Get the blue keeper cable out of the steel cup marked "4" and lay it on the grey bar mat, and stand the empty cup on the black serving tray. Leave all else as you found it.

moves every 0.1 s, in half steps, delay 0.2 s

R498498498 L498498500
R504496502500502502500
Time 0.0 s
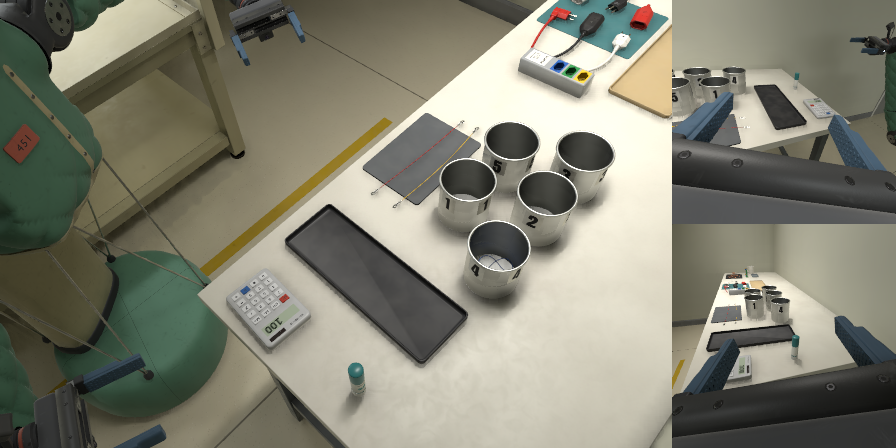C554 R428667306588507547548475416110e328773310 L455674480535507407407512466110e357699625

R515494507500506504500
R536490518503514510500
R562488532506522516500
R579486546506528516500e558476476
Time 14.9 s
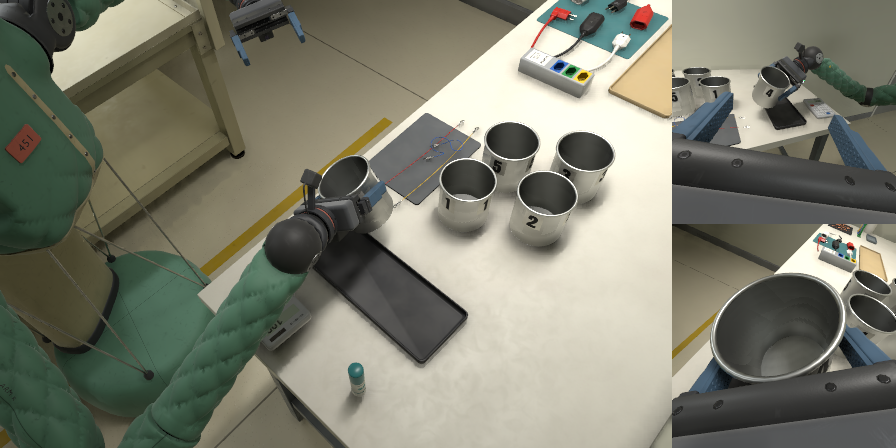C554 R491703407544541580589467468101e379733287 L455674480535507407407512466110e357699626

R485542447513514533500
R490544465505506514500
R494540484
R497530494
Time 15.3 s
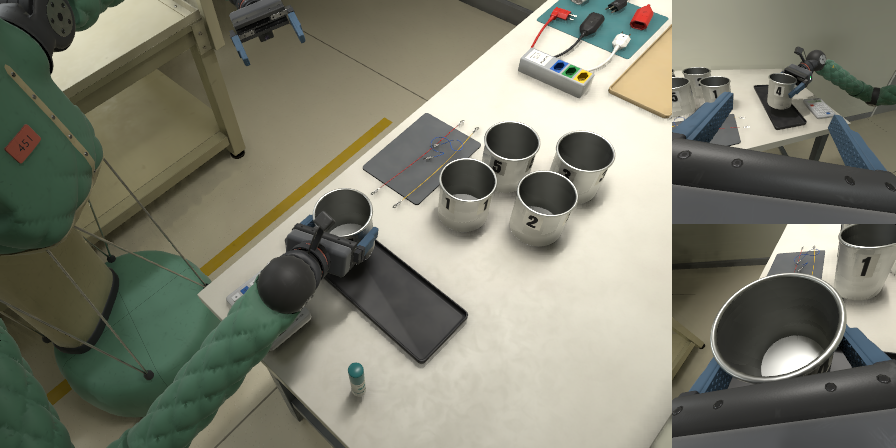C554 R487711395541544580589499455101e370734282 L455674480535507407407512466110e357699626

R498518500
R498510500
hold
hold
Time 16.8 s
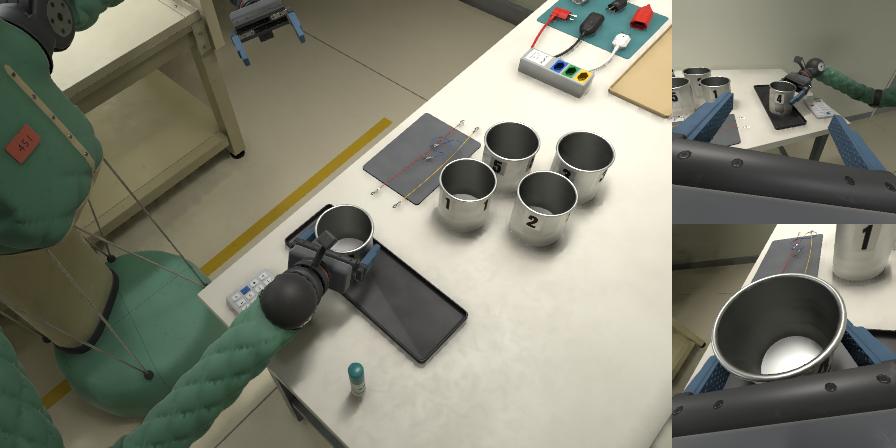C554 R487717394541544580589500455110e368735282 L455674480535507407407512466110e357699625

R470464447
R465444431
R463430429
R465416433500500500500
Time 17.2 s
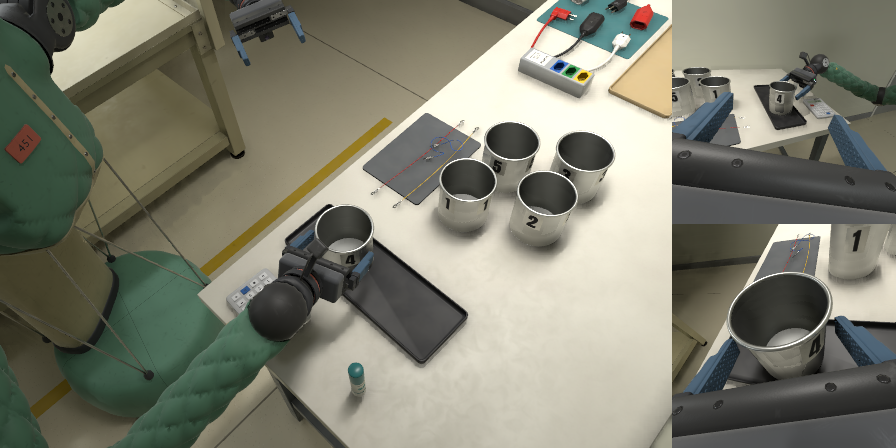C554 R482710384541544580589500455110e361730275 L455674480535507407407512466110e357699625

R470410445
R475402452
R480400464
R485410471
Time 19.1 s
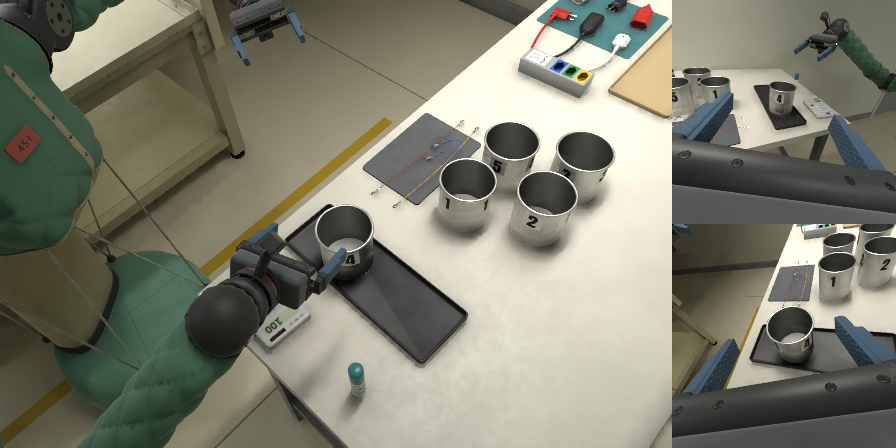C554 R474678368541544580589500455110e358713263 L455674480535507407407512466110e357699625

hold
hold
hold
hold
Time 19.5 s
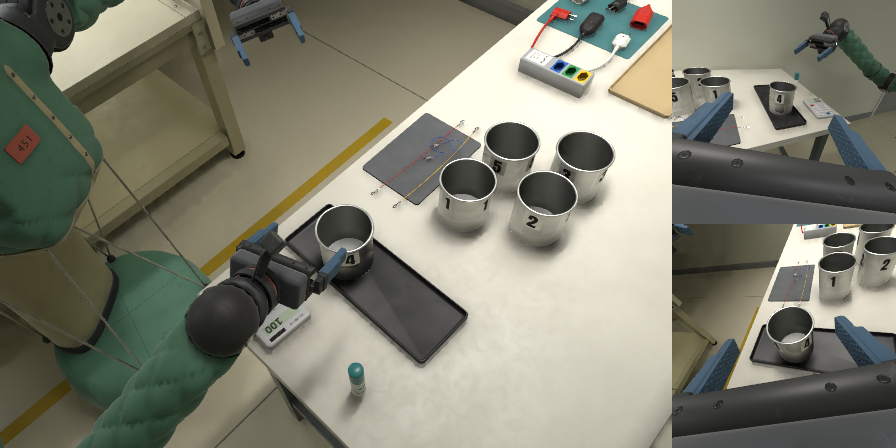C554 R474678368541544580589500455110e358713263 L455674480535507407407512466110e357699625

hold
hold
hold
hold
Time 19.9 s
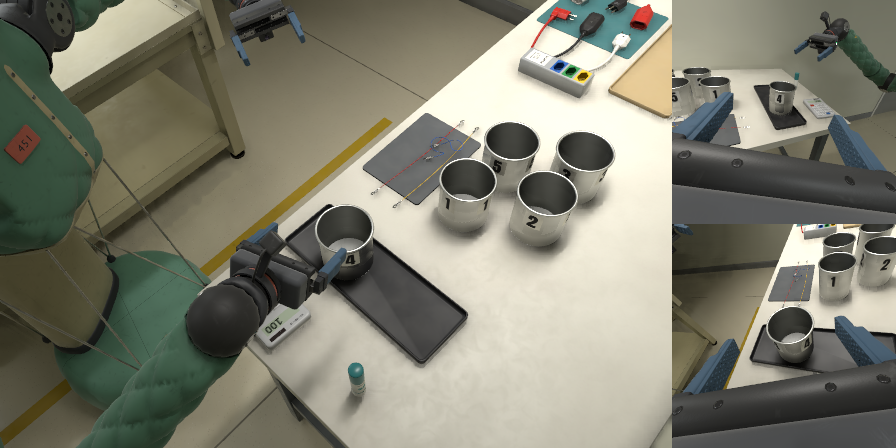C554 R474678368541544580589500455110e358713263 L455674480535507407407512466110e357699625

done
